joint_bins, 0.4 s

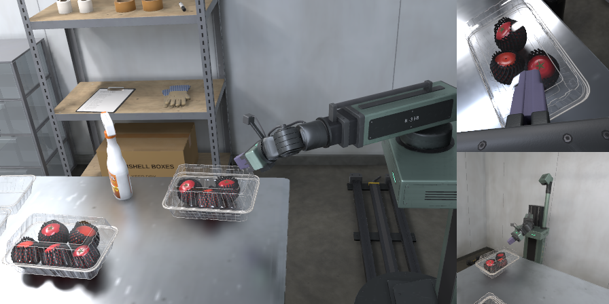R joints -28 20 20 -50 -62 67, 574 138 164, 74 -37 -56, -44 -90 2, 0. Torso joints 597. Base. Camera 400 1370 913, 15 -86 -50, -99 -12 -7

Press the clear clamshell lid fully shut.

169 145 145 205 163 30 1 128 128 128 128
